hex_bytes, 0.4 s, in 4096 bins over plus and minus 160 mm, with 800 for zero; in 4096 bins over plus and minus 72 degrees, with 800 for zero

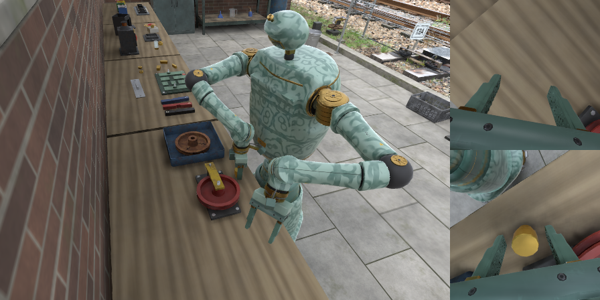R 91 813 866, 1 100 1, 3 1 -100, 60. L 133 709 493, -26 90 -35, -80 0 60, 72. Base. Camera 842, 2 63 78, 100 -4 0

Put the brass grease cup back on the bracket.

8007FE848800800800752800800800800800800597800800800
